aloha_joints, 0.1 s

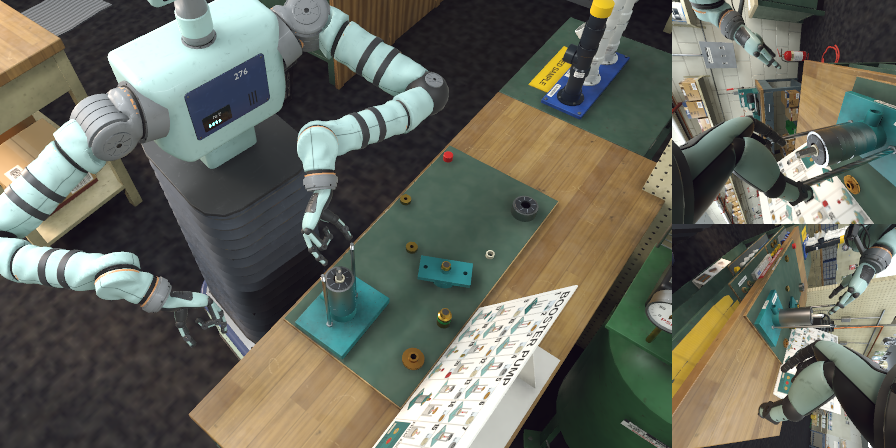R joints -5 71 0 130 85 -53 -36, 397 -309 164, 56 -15 -82, 27 96 0, 32, tips 13 8 105, 13 70 106, 5 37 62. L joints 69 36 -65 125 52 -87 32, 441 -27 226, 68 13 -72, -18 98 0, 42, tips 13 -2 105, 13 -75 106, 6 -37 58. Torso joints 301. Base. Camera 949 -385 1144, -48 35 -80, 64 76 -5
[1.200, 0.629, -1.126, 2.174, 0.914, -1.512, 0.560, 0.52, 0.013, -0.002, 0.105, 0.013, -0.075, 0.106, 0.006, -0.037, 0.058, -0.080, 1.245, -0.004, 2.277, 1.479, -0.932, -0.624, 0.40, 0.013, 0.008, 0.105, 0.013, 0.070, 0.106, 0.005, 0.037, 0.062, 0.301, 0.000, 0.000, 0.000]

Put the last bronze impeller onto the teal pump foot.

[1.231, 0.723, -1.069, 2.108, 1.004, -1.362, 0.394, 0.52, 0.013, -0.001, 0.105, 0.013, -0.076, 0.105, 0.006, -0.037, 0.061, -0.079, 1.243, -0.007, 2.275, 1.478, -0.931, -0.626, 0.40, 0.013, 0.009, 0.105, 0.013, 0.070, 0.106, 0.005, 0.037, 0.062, 0.301, 0.000, 0.000, 0.000]
